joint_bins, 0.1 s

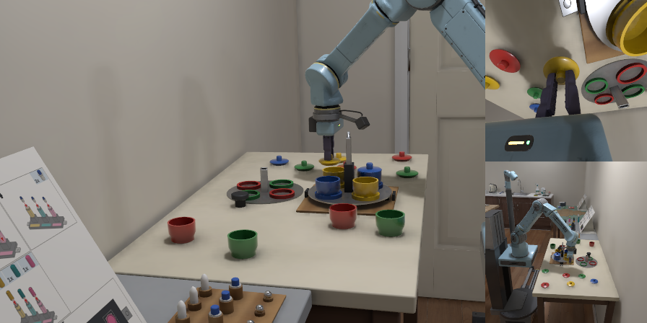R joints 31 35 5 98 -18 56 -34, 528 -245 930, 0 0 -100, 9 100 0, 14. Torso joints 489. Base. Camera 267 1208 1287, 31 -92 -24, -95 -30 -6

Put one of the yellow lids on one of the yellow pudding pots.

123 121 128 135 128 129 133 0 128 128 128 128
